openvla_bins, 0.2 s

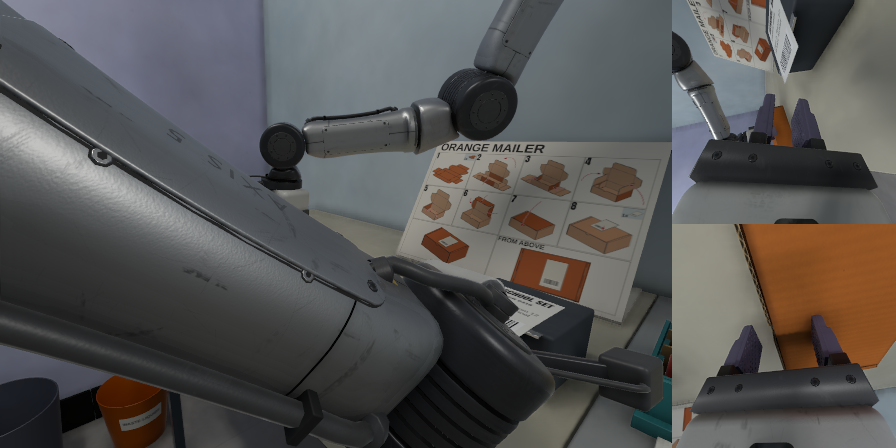R -102 33 622, -8 95 30, -68 -28 68, 62. L 106 87 314, 37 12 92, -30 96 0, 24. Base. Camera 260, 1 -97 -23

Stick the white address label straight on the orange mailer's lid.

128 129 128 128 128 128 170 146 131 129 127 132 131 65 128 128 128
